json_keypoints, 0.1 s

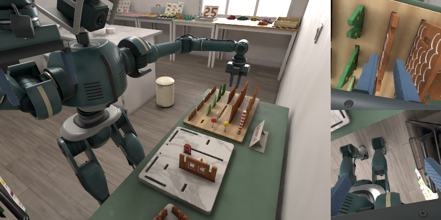R 270 -239 393, 0 0 -100, 0 -100 0, 110. L 389 610 105, 0 0 -100, 99 13 0, 24. Base. Camera 700 -355 573, -54 64 -55, 77 64 -1
{"right": {"points": [269.6, -239.5, 512.7, 269.7, -174.4, 392.8, 269.6, -304.4, 392.7]}, "left": {"points": [389.4, 610.4, 224.8, 410.9, 613.1, 104.7, 367.0, 607.3, 104.9]}, "base": [0.0, 0.0, 0.000]}

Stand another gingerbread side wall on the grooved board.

{"left": {"points": [389.5, 610.3, 218.3, 410.9, 613.0, 98.2, 367.0, 607.2, 98.4]}}
